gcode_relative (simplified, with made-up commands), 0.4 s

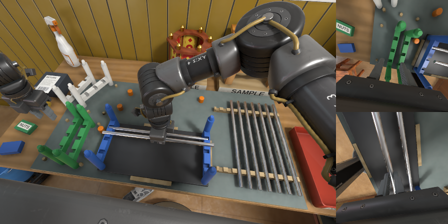R 391 75 160, 0 -4 -100, 100 -1 0, 13. L 384 501 229, 0 1 -100, 1 -100 -1, 43. Base. Head 9 54. Camera 122 13 718, 58 9 -81, 15 -99 0

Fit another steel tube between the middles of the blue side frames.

T1 G91 G1 X-1.1 Y2.8 Z-23.9 A-0.3 B-0.3 C1.3 S0.3
